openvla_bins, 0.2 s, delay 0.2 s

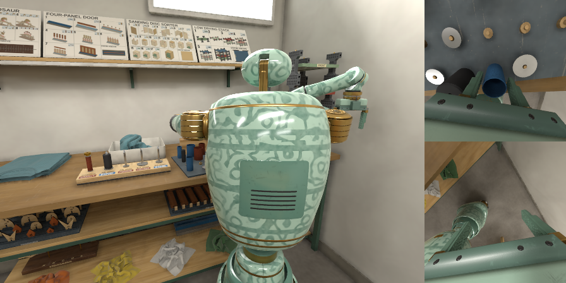R 612 -70 929, 1 97 26, 100 1 -7, 110. L 110 85 1166, 1 97 25, 100 -3 8, 53. Base. Camera 445, -1 -97 -26

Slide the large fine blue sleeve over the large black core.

128 128 128 128 128 128 255 128 128 128 127 128 128 87 128 128 128
